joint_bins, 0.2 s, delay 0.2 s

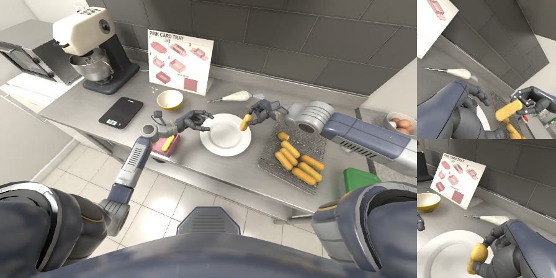R joints 73 85 -102 117 57 -35 68, 481 -175 185, 10 46 -88, 99 -2 10, 9, tips 21 28 125, 21 65 125, 5 40 63, -10 38 59, -21 38 54. L joints 55 22 -69 88 100 -54 6, 470 -1 170, -26 -96 -12, -97 26 0, 27, tips 22 -16 125, 21 -77 125, 6 -40 64, -10 -38 59, -21 -38 54. Torso joints 693. Base. Head 0 58. Camera 102 -1 640, 53 0 -85, 0 -100 0

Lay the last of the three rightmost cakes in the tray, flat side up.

112 106 131 139 98 101 166 20 128 128 128 128 128 128 128 128 128 128 128 128 128 128 128 128 128 128 128 128 128 128 73 128 128 128 128 128 128 128 128 128 128 128 128 128 128 128 128 128 128 128 128 128
